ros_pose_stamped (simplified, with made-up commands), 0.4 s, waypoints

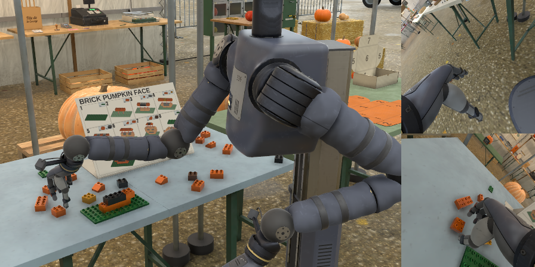R 601 -248 845, 0 0 -100, 56 -83 0, 33, tips 15 14 124, 15 79 125, 6 44 74, -10 40 66, -22 39 59. L 186 249 795, -6 -2 -100, -100 -6 6, 96, tips 15 12 123, 21 -106 124, 4 -106 125, -13 -107 122, -28 -104 102. Base. Camera 416 1112 1523, -17 -93 -34, -98 18 0
right_pose: {position: {x: 0.6007, y: -0.2480, z: 0.8451}, orientation: {x: -0.956, y: -0.294, z: 0.001, w: 0.001}}
right_gripper: {position: 0.0325}
right_thumb: {thumb_x: 0.0148, thumb_y: 0.0138, thumb_z: 0.1240}
right_index: {index_x: 0.0147, index_y: 0.0790, index_z: 0.1253}
right_middle: {middle_x: 0.0063, middle_y: 0.0435, middle_z: 0.0739}
right_ring: {ring_x: -0.0099, ring_y: 0.0398, ring_z: 0.0659}
right_little: {little_x: -0.0216, little_y: 0.0395, little_z: 0.0594}
left_pose: {position: {x: 0.1857, y: 0.2494, z: 0.7953}, orientation: {x: 0.729, y: -0.683, z: -0.015, w: 0.028}}
left_gripper: {position: 0.0960}
left_thumb: {thumb_x: 0.0151, thumb_y: 0.0120, thumb_z: 0.1231}
left_index: {index_x: 0.0211, index_y: -0.1057, index_z: 0.1242}
left_middle: {middle_x: 0.0040, middle_y: -0.1062, middle_z: 0.1253}
left_ring: {ring_x: -0.0125, ring_y: -0.1069, ring_z: 0.1215}
left_little: {little_x: -0.0281, little_y: -0.1044, little_z: 0.1022}
base: {forward: 0.0000, left: 0.0000, turn_left: 0.000}

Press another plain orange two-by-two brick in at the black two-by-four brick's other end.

right_pose: {position: {x: 0.5986, y: -0.2486, z: 0.8220}, orientation: {x: -0.956, y: -0.295, z: 0.001, w: 0.001}}
right_gripper: {position: 0.0235}
right_thumb: {thumb_x: 0.0148, thumb_y: 0.0200, thumb_z: 0.1240}
right_index: {index_x: 0.0147, index_y: 0.0721, index_z: 0.1253}
right_middle: {middle_x: 0.0063, middle_y: 0.0437, middle_z: 0.0738}
right_ring: {ring_x: -0.0099, ring_y: 0.0398, ring_z: 0.0660}
right_little: {little_x: -0.0214, little_y: 0.0395, little_z: 0.0595}
left_pose: {position: {x: 0.1858, y: 0.2494, z: 0.7953}, orientation: {x: 0.729, y: -0.683, z: -0.016, w: 0.027}}
